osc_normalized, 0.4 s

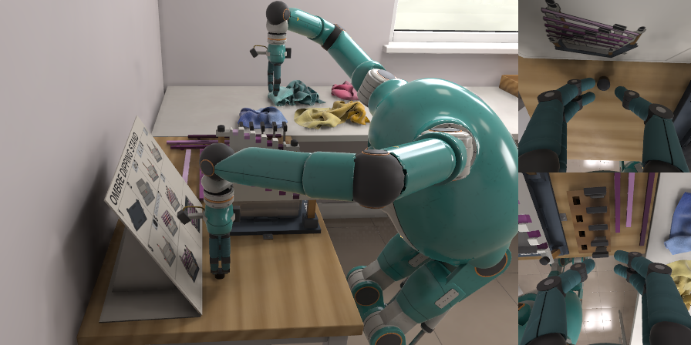R 394 -350 228, 0 0 -100, 1 -100 0, 27, tips 0 -23 145, 12 21 147, -12 21 147. L 572 301 39, 0 0 -100, 2 -100 0, 28, tips 0 23 145, 12 -21 147, -12 -21 146. Base. Camera 562 1111 648, -8 -89 -44, -100 7 3

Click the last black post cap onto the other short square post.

[0.000, 0.000, 0.000, 0.000, 0.000, 0.000, 0.57, 0.000, 0.000, 0.000, 0.000, 0.000, 0.000, 0.000, 0.000, 0.000, 0.002, -0.003, -0.102, 0.007, -0.011, 0.000, 0.56, 0.000, 0.000, 0.000, 0.000, 0.000, 0.000, 0.000, 0.000, 0.000, 0.000, 0.000, 0.000]
